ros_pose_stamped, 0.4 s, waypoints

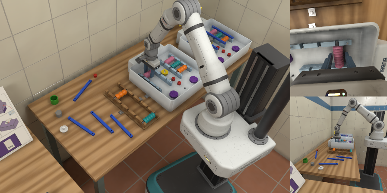R 72 -521 59, 0 0 -100, 24 -97 0, 40. Base. Camera 796 485 1255, -38 -54 -75, -85 51 7
pose: {position: {x: 0.0720, y: -0.5207, z: 0.0594}, orientation: {x: -0.993, y: -0.120, z: 0.001, w: 0.002}}
gripper: {position: 0.0396}
base: {forward: 0.0000, left: 0.0000, turn_left: 0.000}

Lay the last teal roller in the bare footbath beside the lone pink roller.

pose: {position: {x: 0.0730, y: -0.5189, z: 0.0776}, orientation: {x: -0.993, y: -0.120, z: -0.001, w: 0.002}}
gripper: {position: 0.0367}
base: {forward: 0.0001, left: 0.0000, turn_left: 0.000}
